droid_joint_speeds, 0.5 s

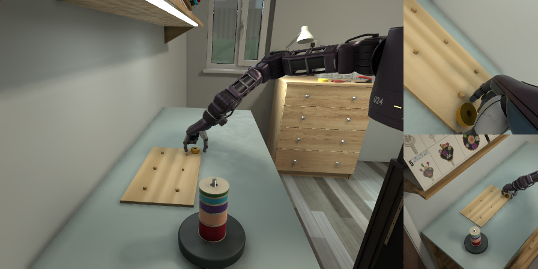R joints 78 50 -106 87 -134 43 -114, 582 -243 23, 0 0 -100, 100 -5 0, 35, tips 12 7 104, 12 73 106, 5 36 62, -8 34 55, -18 32 49. Torso joints 734. Base. Camera 592 550 397, -4 -93 -37, -100 3 2

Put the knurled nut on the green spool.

[0.00, 0.00, 0.00, 0.00, 0.00, 0.00, 0.00, 0.71, 0.001, 0.013, 0.000, 0.001, -0.010, 0.000, 0.000, 0.000, 0.000, 0.000, 0.000, 0.000, 0.000, 0.000, 0.000, 0.000, 0.000, 0.000, 0.000]
